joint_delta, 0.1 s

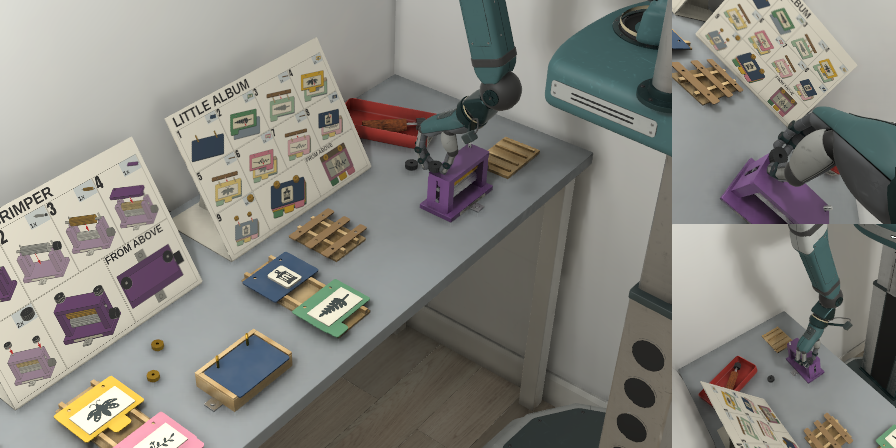R joints -7 76 122 -57 0, 441 63 111, 3 0 -100, 99 12 3, 20, tips 15 29 124, 24 64 125, 6 64 125. Torso joints 936. Base. Camera -638 1428 1280, 56 -56 -61, -72 -70 -1

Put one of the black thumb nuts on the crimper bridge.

R500500501499500500t500498500i500501500m500501500 B500500500
